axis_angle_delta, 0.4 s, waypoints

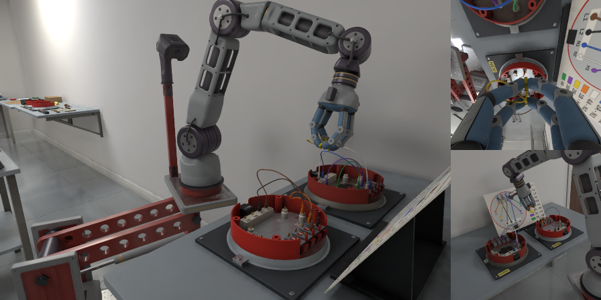R 524 -445 218, -33 -8 -94, 31 -95 -3, 0, tips 18 -7 145, 18 8 145, -18 8 146, -18 -7 146. Base. Camera 23 -1037 414, 34 90 -27, 93 -36 -2

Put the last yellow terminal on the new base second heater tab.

position: -7.6 -5.1 -1.3; rotation: -0.37 0.93 -0.01 14.1; thumb: 0.0 2.8 -1.9; index: 0.0 -4.0 -2.9; middle: 0.0 -4.1 -3.1; ring: 0.0 4.1 -3.1
base: 0.0 0.0 0.0
